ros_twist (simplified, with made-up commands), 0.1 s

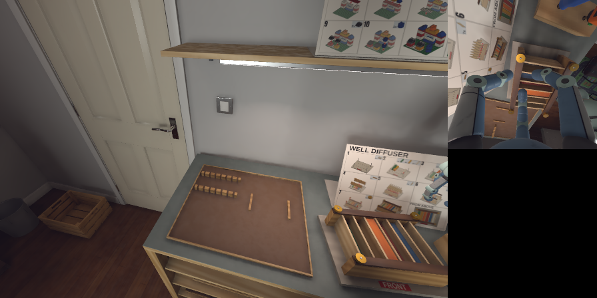R 570 -364 1099, -1 0 -100, -97 23 1, 38, tips 0 -27 146, 23 14 146, -23 14 146. Base. Camera 55 229 1574, 78 18 -60, 22 -98 0

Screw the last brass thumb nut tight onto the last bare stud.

finished: true
